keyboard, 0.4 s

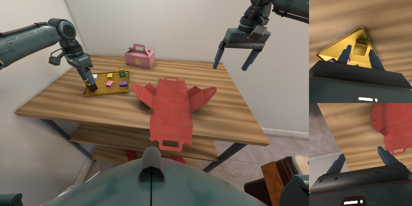R 294 214 405, 1 100 0, -99 1 13, 98. L -319 312 455, 0 100 1, -83 0 55, 54. Base. Head -1 46. Camera 1176, 0 72 69, 100 0 0

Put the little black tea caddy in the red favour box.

L> f20
